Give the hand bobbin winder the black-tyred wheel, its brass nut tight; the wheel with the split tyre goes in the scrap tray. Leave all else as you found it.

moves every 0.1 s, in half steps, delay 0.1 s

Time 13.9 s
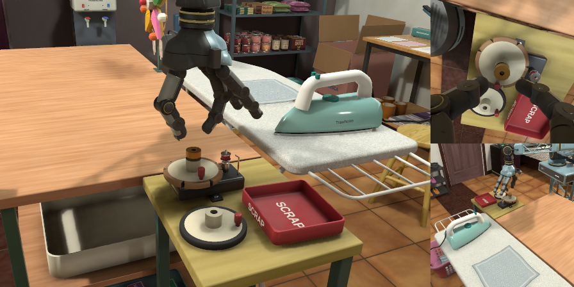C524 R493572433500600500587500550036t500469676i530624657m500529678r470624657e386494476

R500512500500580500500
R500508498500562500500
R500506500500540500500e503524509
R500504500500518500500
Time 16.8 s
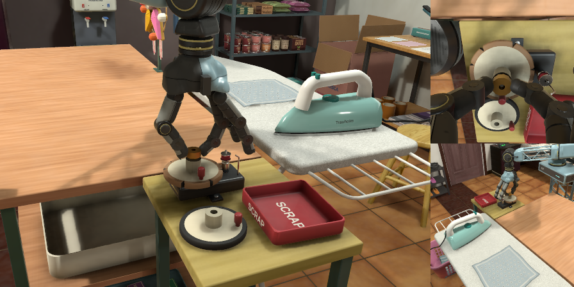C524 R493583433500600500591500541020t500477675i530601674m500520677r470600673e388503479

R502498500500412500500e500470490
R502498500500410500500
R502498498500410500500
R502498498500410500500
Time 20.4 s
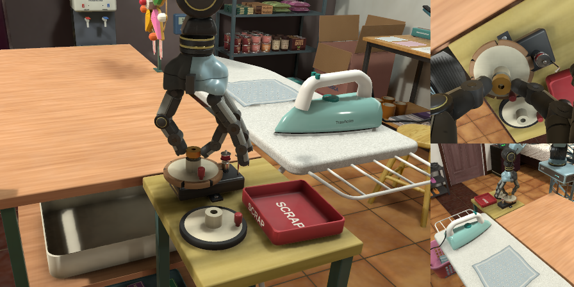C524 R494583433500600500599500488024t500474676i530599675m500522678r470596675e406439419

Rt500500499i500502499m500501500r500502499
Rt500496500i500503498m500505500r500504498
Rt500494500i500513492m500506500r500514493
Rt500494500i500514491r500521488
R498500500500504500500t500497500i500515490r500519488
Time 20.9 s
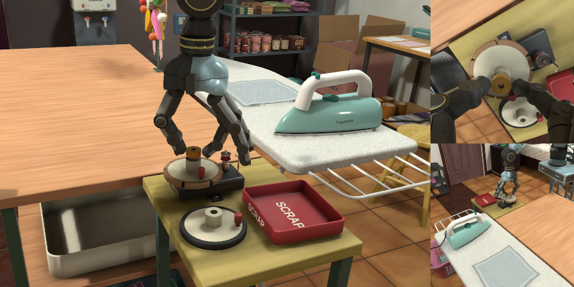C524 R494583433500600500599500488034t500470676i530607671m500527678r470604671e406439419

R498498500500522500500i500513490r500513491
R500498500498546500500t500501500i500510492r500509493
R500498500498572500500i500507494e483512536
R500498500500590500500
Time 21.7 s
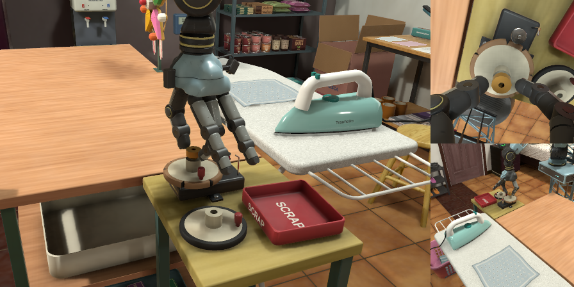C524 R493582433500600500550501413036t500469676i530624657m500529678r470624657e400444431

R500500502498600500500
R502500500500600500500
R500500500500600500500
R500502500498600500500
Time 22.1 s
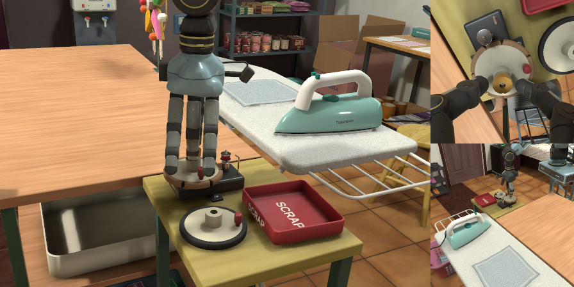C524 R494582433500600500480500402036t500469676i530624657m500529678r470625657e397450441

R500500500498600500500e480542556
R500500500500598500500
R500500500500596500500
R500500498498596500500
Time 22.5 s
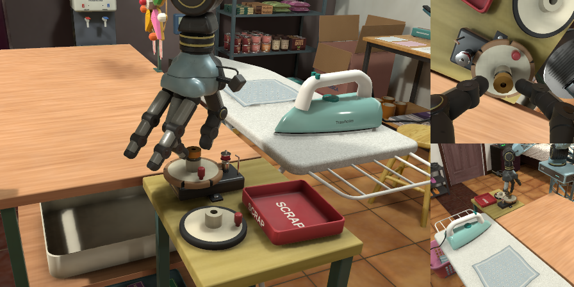C524 R493582433500600500421500439036t500469676i530624657m500529678r470625657e393459451

R500500498498596500500
R500502500500596500500
R500502498500594500500e488550541
R500500500500592500500
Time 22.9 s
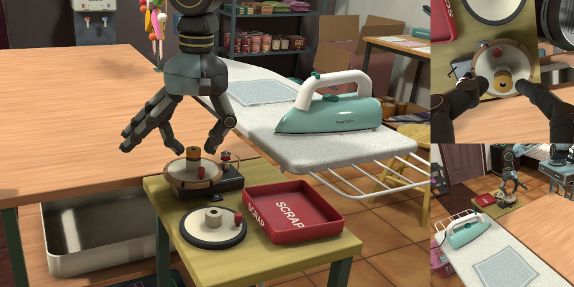C524 R494582433500600500400500503036t500469676i530624657m500529678r470625657e390468460

R500500502500592500500
R500500500500592500500
R500502498500592500500
R500500498500592500500
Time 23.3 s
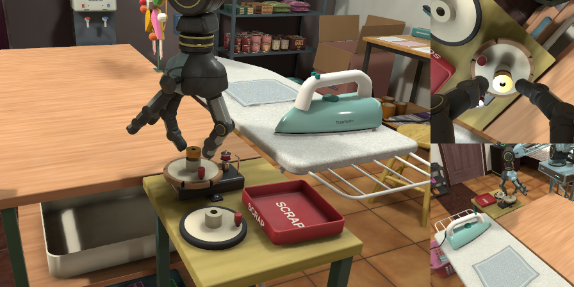C524 R494582433500600500423500564036t500469676i530624657m500529678r470625657e388478467

R498500498500592500500
R500500498500590500500e498548528
R500500500500590500500
R500500500500588500500
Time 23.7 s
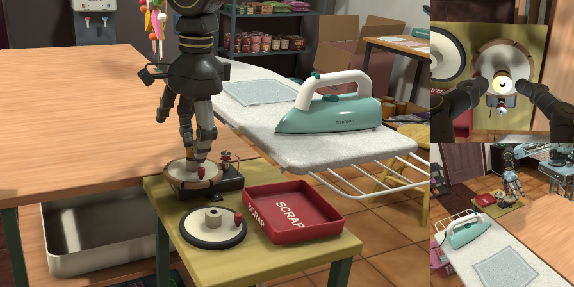C524 R493582433500600500478500598036t500469676i530624657m500529678r470625657e388487473

R500500500500588500500
R500500498500588500500
R500500500500588502500
R500500500500588502500e502542516
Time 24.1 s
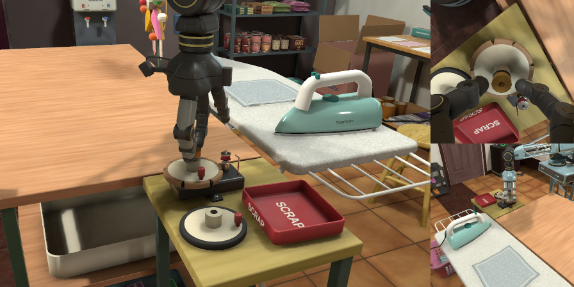C524 R494582433501600500533500594036t500469676i530624657m500529678r470625657e387493475

R500500500500588500500
R500502500500590500500
R500502498500590500500
R500502498500588500500m500499500
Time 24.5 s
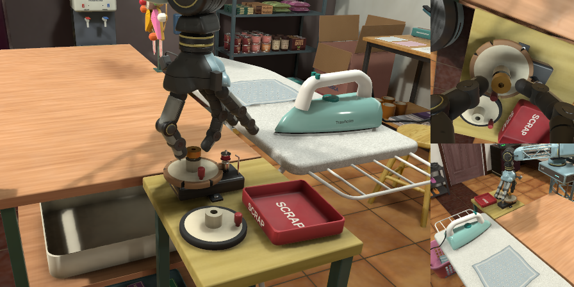C524 R494582433500600500583500556036t500469676i530624657m500529678r470625657e388501478

R498502500500584500500t500504500m500496500
R498502500500582500500t500505500m500495500e502534510
R500502500500564500500m500495500
R500502500500540500500t500505500m500495500
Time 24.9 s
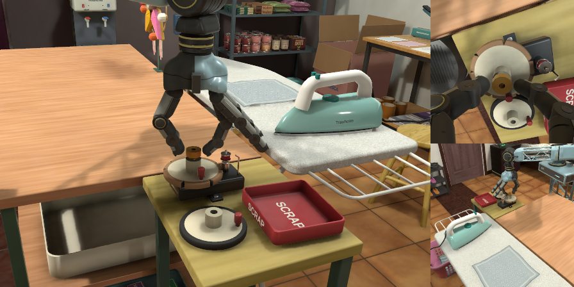C524 R493582433500600500600500499031t500471676i530624657m500526678r470625657e388507480

R500500498500518500500t500504500m500495500
Rt500505500m500500501
R500500500500496500500t500506498i500499500m500490496r500498501
R500500500500490500500t500514494i500496503m500477490r500494505
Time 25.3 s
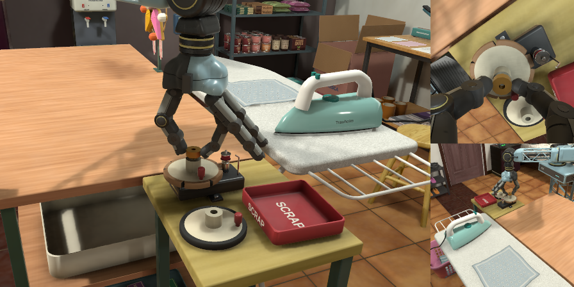C524 R493583433500600500598500480024t500475676i530624657m500523679r470624657e388509481

R502500500500474500500t500522490i500493506m500465482r500493506
R500498500500454500500i500493506r500492506
R500498498500434500500t500522491i500494504m500466484r500492506
R500498500502420500500i500495504r500492506e499474492
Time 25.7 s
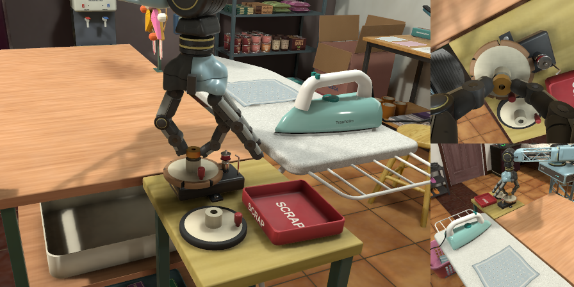C524 R493583433500600500600500497021t500476675i530615665m500521677r470617663e388508480

R500498500502414500500i500495503r500492505
R500498500500412500500i500494504r500492505
R502498500500410500500r500492505
R502498500500410500500i500495503r500492505
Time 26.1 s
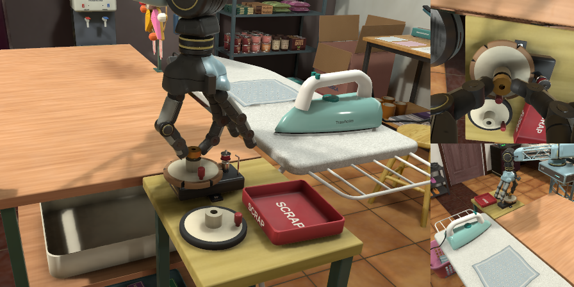C524 R493583433500600500580500560021t500476675i530607671m500520677r470606670e388500478

R502498498500412500500r500492504e500466488
R502498500500412500500
R502498500500412500500i500498501r500496502
R502498500502412500500i500498501r500496501e500464484
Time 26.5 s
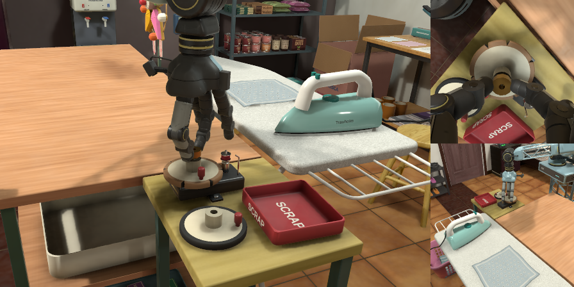C524 R493583433500600500536500593020t500476675i530604673m500520677r470598675e388494476

R502498500500412500500
R502498500500410500500i500497501
R502498500500408500500
R502498500502408500500
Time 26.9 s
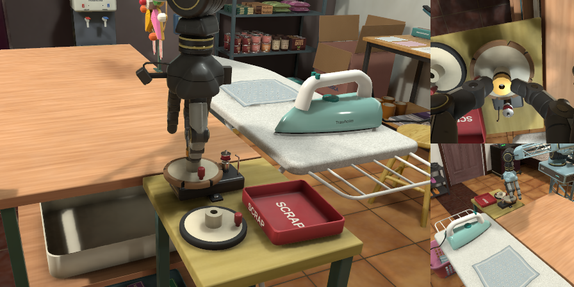C524 R493583433500600500473500596020t500476675i530601674m500520677r470594676e388486472

R502498500502408500500i500496502
R502498500500408498500e504460474
R502498502500408498500
R502498502500408500500
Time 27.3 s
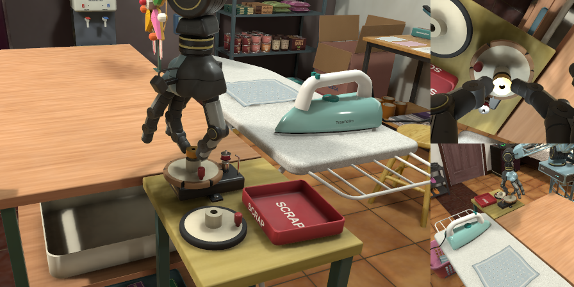C524 R493583433500600500415500553020t500477675i530597676m500521677r470594676e389475465

R502498502500406500500
R502498502500404500500
R502498502502404500500
R502498502502404500500e512458461
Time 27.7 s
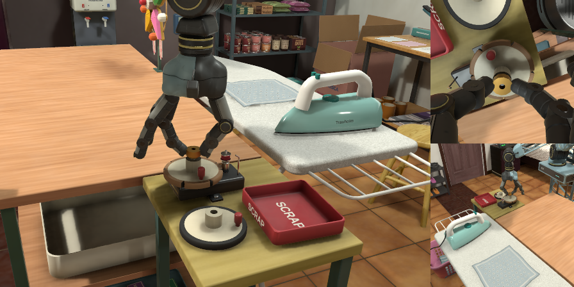C524 R493583433500600500401500489020t500477675i530596676m500521678r470594676e391465457

R502498502500404500500
R500500502500402500500
R500498502502400500500
R500498502502400500500
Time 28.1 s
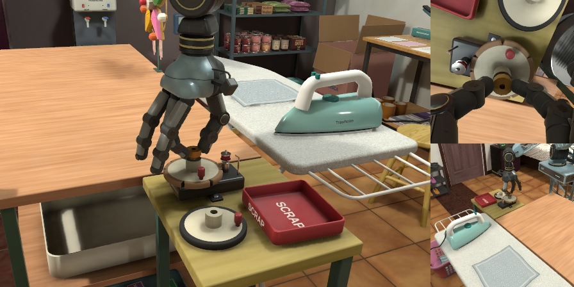C524 R493583433500600499425499434020t500477675i530596676m500521678r470594676e393459451

R500498502500400498500
R500498502500400500500
R500500502502400500500
R500500502502400500500e517470454
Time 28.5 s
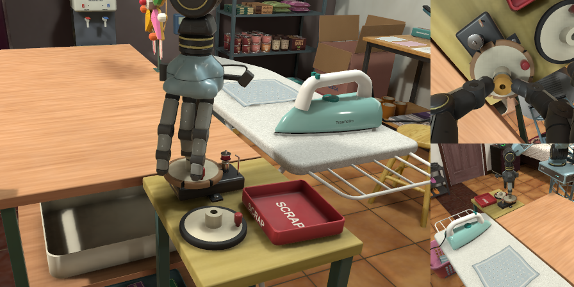C524 R493583433500600499496499400020t500477675i530596676m500521678r470594676e398449438

R500498502502400500500
R500500502500400500500
R500500500500400500500
R500498500502398500500
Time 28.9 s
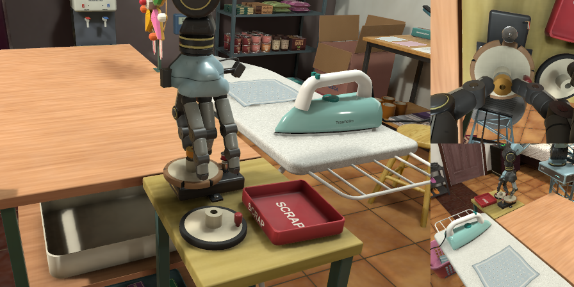C524 R493583433500600500555500417020t500477675i530596676m500521678r470594676e400445431

R500500500502404502500
R500500500502416500500t500519492i500499500m500468485
R500500500500438500500t500509497m500485495
R500500500500460500500t500501500i500501500m500500501
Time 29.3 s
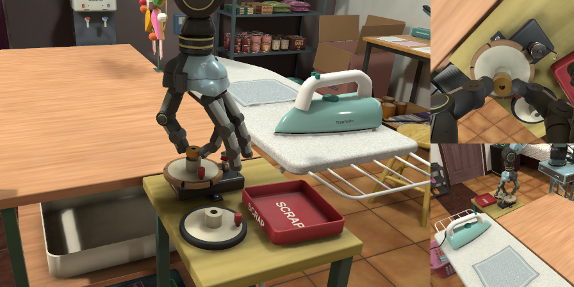C524 R493583433500600500595500469020t500477675i530596676m500521678r470594676e404440422

R502500500500480502500t500499500i500501500m500501500
R500500500
Rt500500499m500500499
Rt500499500i500503498m500502500r500504498
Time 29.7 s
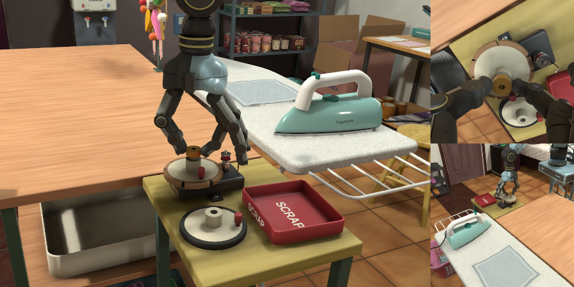C524 R493582433500600500599500488025t500474676i530596676m500523678r470594676e406439420

Rt500495500i500508496m500506500r500509496
Rt500493500i500516491m500507500r500519490
Ri500516490m500504500r500517490
R500500500500506500500t500498500i500517487r500515490
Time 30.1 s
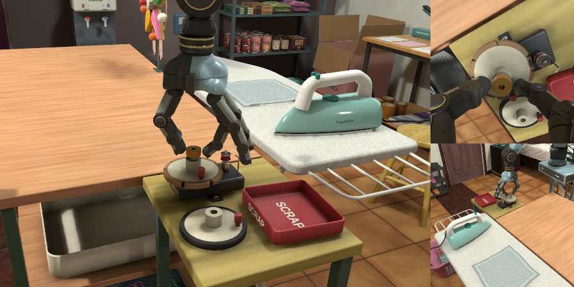C524 R493582433500600500599500488033t500471675i530604672m500528678r470603672e406439420

R500498500500526500500i500512491r500512492e492504515
R500498500500548500500i500510492r500509494
R498498500500574500500r500506495
R500500500500592498500r500503497
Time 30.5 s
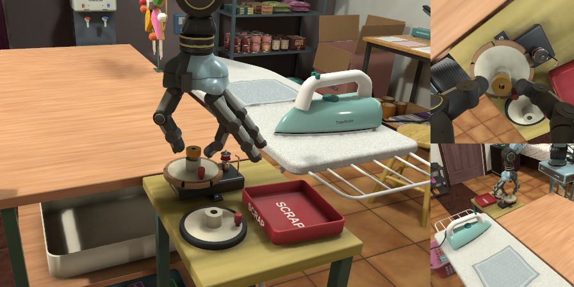C524 R493582433500600500596500471037t500469675i530623659m500529678r470622660e405440422

R500500500500600498500i500503497e477522547
R500500500498600500500
R500500500498600500500r500503497
R500500500500600500500
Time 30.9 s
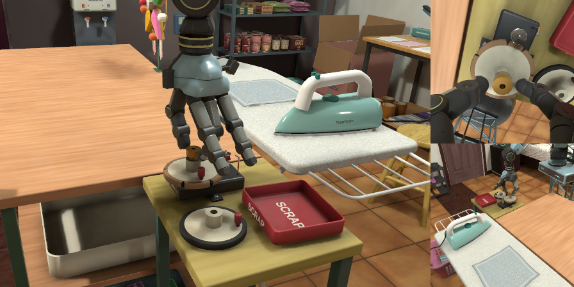C524 R493582433500600500548500412037t500469675i530622660m500529678r470621661e399446433

R500500500500600500500i500504496
R500500500500598500500r500503497
R500500500498598500500e480538554
R500500498500600500500i500504496r500503497
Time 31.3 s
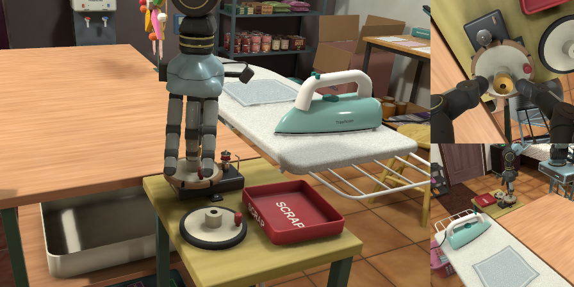C524 R493582433500600500479500402037t500469675i530622660m500529678r470619662e395452443

R502500500500600500500r500503497
R500500500500598500500r500506494
R498500498498598500500
R500502500498596500500e485548548
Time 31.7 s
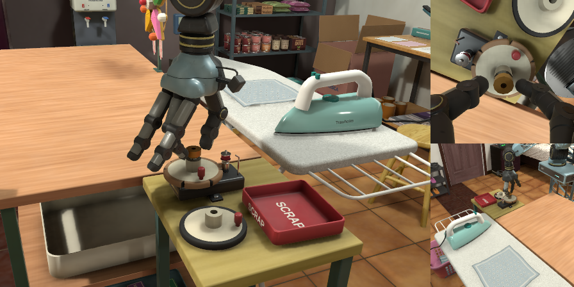C524 R493582433500600500420500440037t500469675i530622660m500529678r470618663e392460453

R502502500500596500500
R500500500500596500500
R498500498500594500500
R500500500500592500500
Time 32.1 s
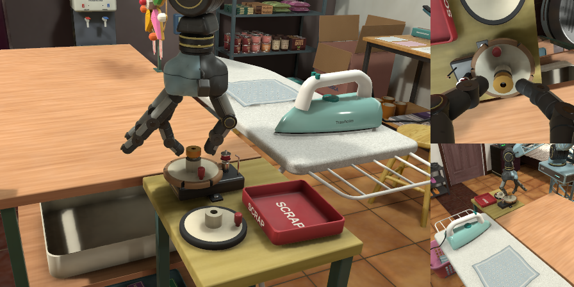C524 R494582433500600500400500496037t500469675i530622660m500529678r470619662e390467459

R500500498500592500500e492550537
R500500498500592500500
R500502500500592500500
R500500500500592500500
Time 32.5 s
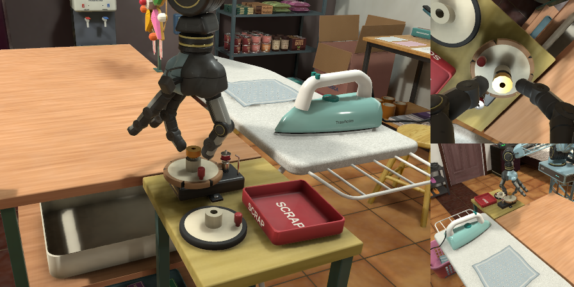C524 R493582433500600500424500565037t500469675i530622660m500529678r470619662e388479468

R500500498500592500500
R500500500500590500500
R500500500500590500500
R500500498500588500500e501544520
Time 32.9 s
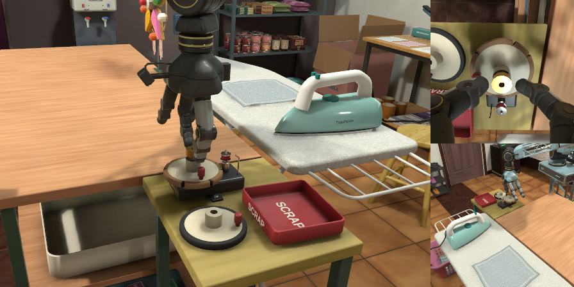C524 R493582433500600500479500598037t500469675i530622660m500529678r470619662e387488473

R498500498500588500500
R500500498500588500500
R500500500500588500500
R500500500500588500500
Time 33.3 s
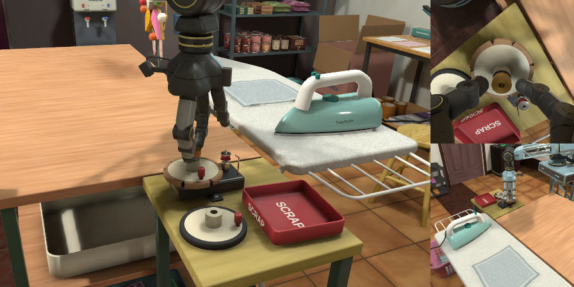C524 R493582433501600500534500594037t500469675i530622660m500529678r470619662e387494476

R500500500500588500500e502540514
R500500500500590500500
R500500500502590500500
R500500500502588500500i500503497m500499500
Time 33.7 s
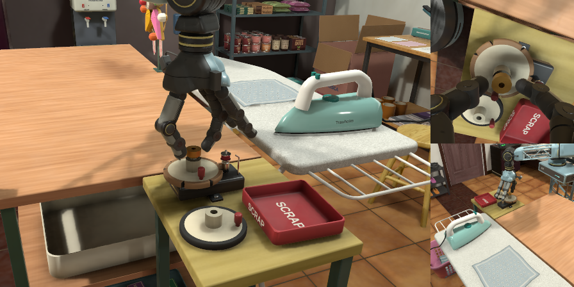C524 R494582433500600500588500548037t500469675i530622660m500529678r470619662e387504479

R500500498500584500500t500504500m500495500
R500502498500580500500e505534509
R500502500500562500500m500495500
R500502498500538500500t500504501m500495500
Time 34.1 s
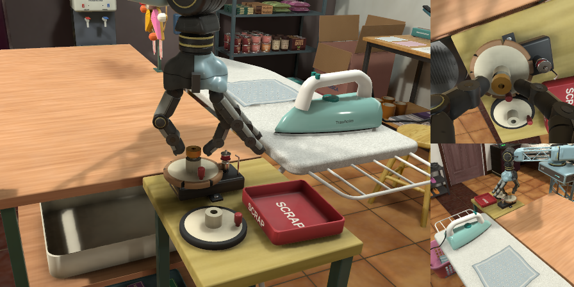C524 R493582433500600500600500491030t500472675i530621660m500525678r470619662e388510481

R500500500500516500500t500504501m500495500
Rt500504500m500495500
R500500500500496500500t500503499i500503497m500494498
R500500500500488500500t500512495i500500499m500481492r500503498
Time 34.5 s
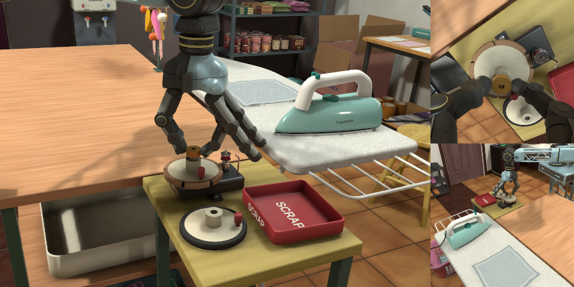C524 R494582433500600500598500480024t500474676i530621660m500522679r470619662e388510481

R500500500500472500500t500520491i500497503m500469485r500499501
R500500500500452500500t500523490i500494504m500466483r500495504
R500498500500434500500t500523491i500494505m500465483r500492506
R500498498500420500500i500493505r500492506e499474492
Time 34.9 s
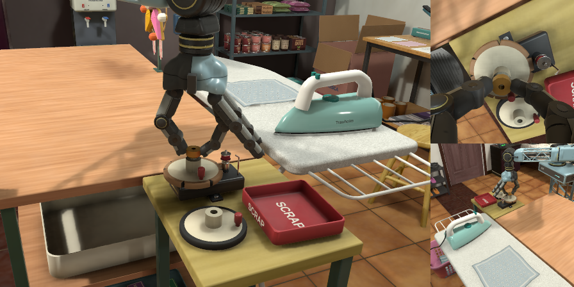C524 R494583433500600500600500505021t500476675i530615665m500520677r470617664e388507480

R500498498500412500500i500492505r500494504
R500498500500412500500i500493504r500494504
R500498500500412502500i500494504r500495503
R500498498500412502500i500493504r500495503e502468488
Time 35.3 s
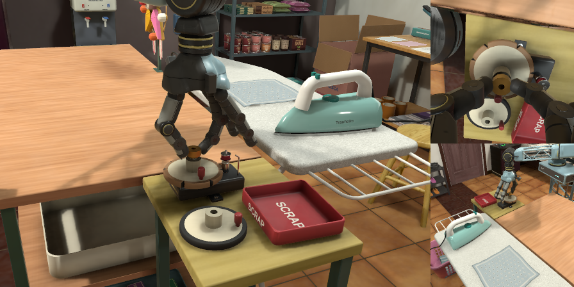C524 R493583433501600500583500555021t500476675i530607671m500520677r470609669e387502479

R500498498500410500500
R500498498500412500500i500497501r500495502
R502498498500412500500i500498501r500496502
R502498498500412500500i500497501r500496502e502464484
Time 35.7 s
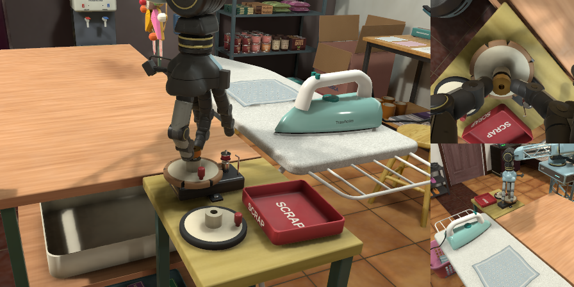C524 R493582433500600500534500594021t500476675i530600674m500520677r470604672e387495476

R502498500500410500500r500495502
R502498500500410500500
R502498500500408500500i500497501m500466484r500496502
R502498500500408500500e503460478
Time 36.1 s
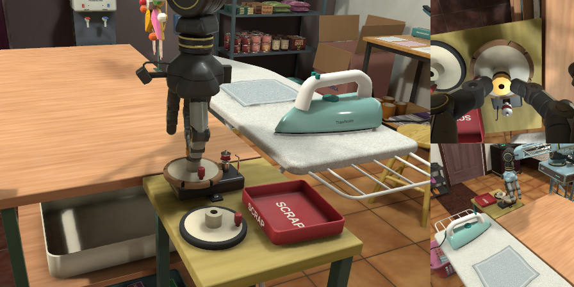C524 R493582433500600500464500593020t500476675i530597675m500520677r470597675e388484471

R502498500500408500500
R504498501502408500500
R502498500502408500500
R502498502500408498500e504460472
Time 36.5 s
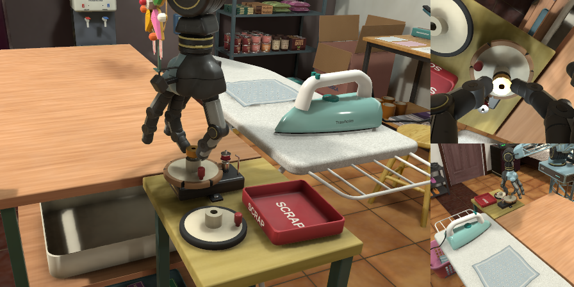C524 R493582433500600500419500558021t500476675i530595676m500520678r470596676e389477467

R502498502500406498500
R502498502500404500500
R502498502500404500500
R502500502500404500500
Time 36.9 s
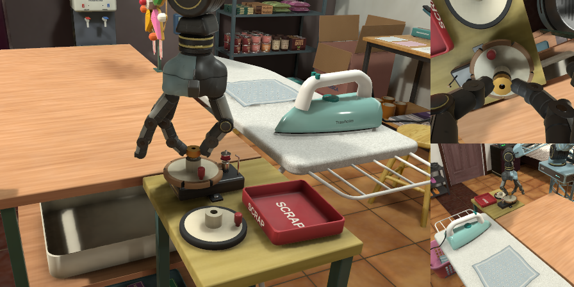C524 R493582432499600500401499487020t500477675i530595676m500521678r470596676e391466458

R502500502500404500500
R502498502502404500500e510460459
R500498502502404498500
R500500502502404498500
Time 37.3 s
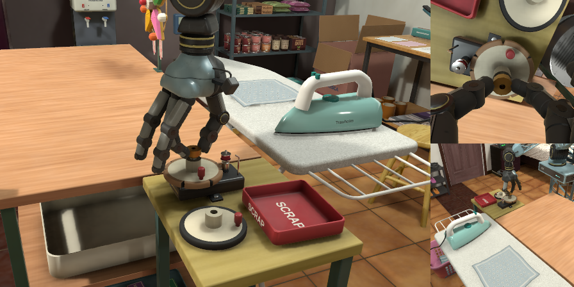C524 R493582433500600500432500427020t500477675i530595676m500521678r470596676e393457450

R500500502500402500500
R500500502500400500500t500521491m500464482r500499500
R500500502502400500500
R500500502502400500500
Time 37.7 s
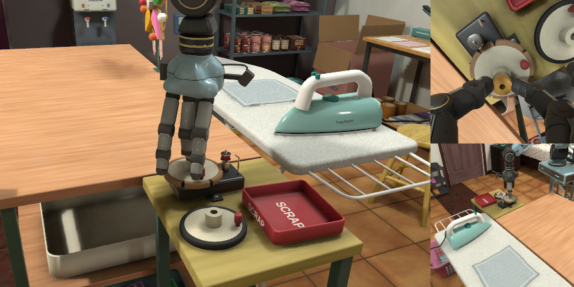C524 R493582433500600499487499401020t500477675i530595676m500521678r470595676e396451442

R500500502502400500500
R500500502500400500500e519474456
R500500502502398500500
R500500502502398500500
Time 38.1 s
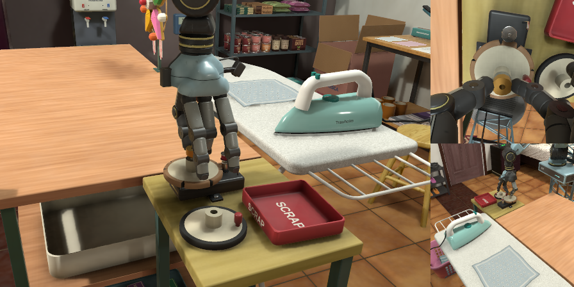C524 R493582433500600499562499422020t500477675i530595676m500521678r470595676e401443430

R500500500502404502500
R500500500500416502500t500519492m500468485
R500500500500438500500t500509497m500485495e509492477
R500500500502462500500t500501500m500500501
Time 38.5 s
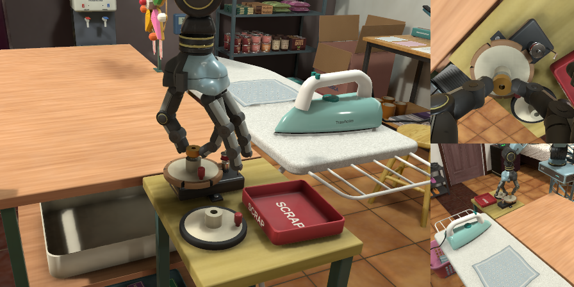C524 R493582433500600499595500470020t500476675i530595676m500520678r470595676e404440423

R500500500502480500500t500500499m500501500
Rt500500499
Rt500500499m500500499
R500500500t500499500m500501500
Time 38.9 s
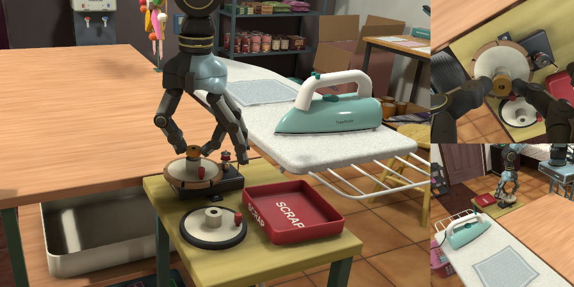C524 R493582433500600500599500489025t500474675i530595676m500523678r470595676e405439421

Rt500495500i500505497m500506499r500505497
Rt500493501i500516491m500508500r500516491
Ri500517491m500505500r500520488
R500500500500508500500t500498500i500521487r500519488
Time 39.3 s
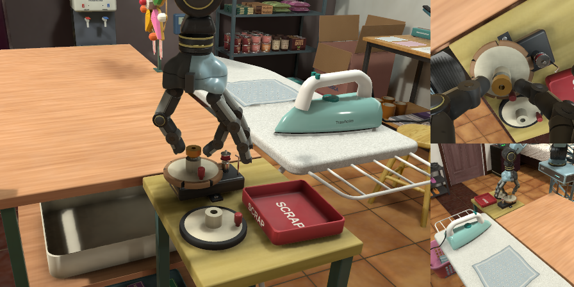C524 R493582433500600500599500488035t500470676i530604671m500528678r470604671e405440421

R500500500500528500500i500515489r500515490
R500500500500552500500i500510492
R500500500498576500500i500506495r500506495
R500500500500592500500
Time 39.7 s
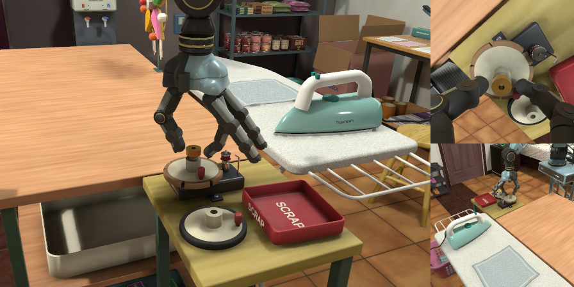C524 R494582433500600500593500463037t500469675i530622659m500529678r470623659e404440423

R500500500500600500500e480524550
R498500498500600500500
R500500500498600500500
R500500500500600500500
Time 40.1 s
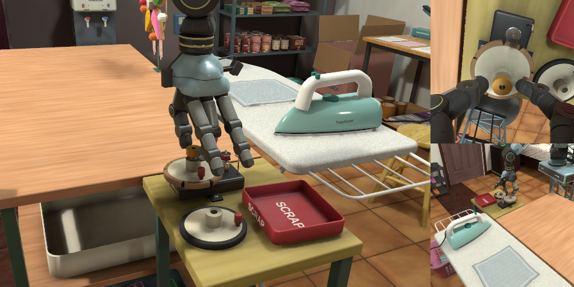C524 R493582433500600500547500412037t500469675i530625657m500529678r470624657e400445432

R500500500500600500500
R500500500500600500500e480536552
R500500500498600500500
R500500500498600500500
